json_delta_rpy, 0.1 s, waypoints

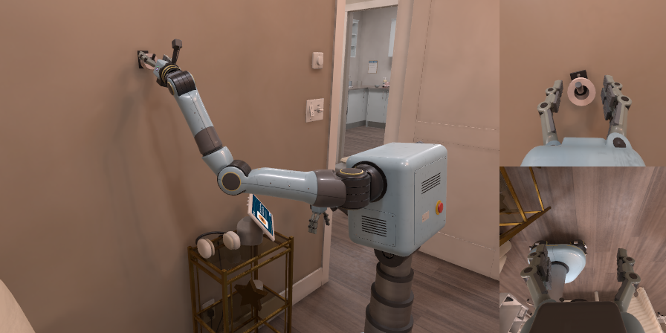R 495 -241 641, -11 0 -99, 0 -100 0, 104. L 678 505 1473, 93 -10 34, -1 -97 -26, 68. Camera -445 1075 1451, 71 -64 -29, -67 -74 -1

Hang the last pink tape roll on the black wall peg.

{"right": {"position": {"x": -0.8, "y": 0.1, "z": 0.6}, "rotation": {"roll": -0.1, "pitch": -0.7, "yaw": 0.0}}, "left": {"position": {"x": -0.4, "y": -0.2, "z": 0.4}, "rotation": {"roll": -0.1, "pitch": 0.3, "yaw": -0.1}}}
